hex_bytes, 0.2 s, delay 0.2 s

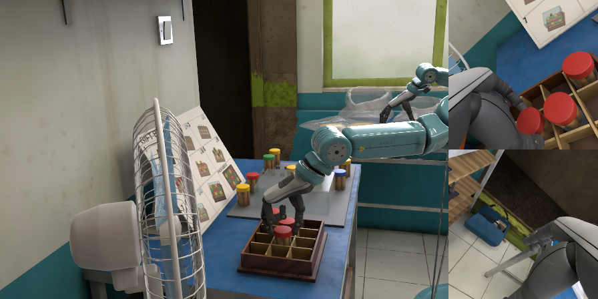R 680 431 1720, 5 100 -2, -91 6 41, 96, tips 15 -12 123, 21 106 124, 4 106 125. L 101 446 880, 1 100 1, 100 -1 -8, 24, tips 15 -19 124, 15 -72 125, 7 -45 63. Base. Camera 1300, -2 28 96, 100 6 0

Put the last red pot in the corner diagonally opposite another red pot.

80080080080080080000080080080080080080080080080084E7F07318008017E3A8D8018547FF80179280080080E840800800800
